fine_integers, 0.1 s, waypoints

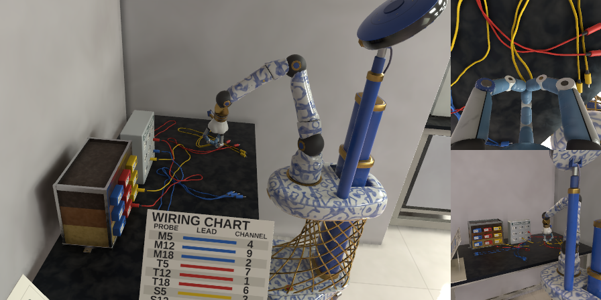R 453 -178 78, 10 -17 -98, -99 12 -12, 0, tips 0 -8 132, 8 3 133, -6 5 132. Base. Camera 710 1411 990, -17 -85 -50, -99 15 7
45313,-17831,7816,20319,-23225,3011,40,0,-818,13248,785,337,13270,-627,475,13209,0,0,0

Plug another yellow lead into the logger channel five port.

46732,-11746,1282,19083,-24861,582,0,0,-139,12757,-209,-116,12487,145,-17,12590,-58,14,-2
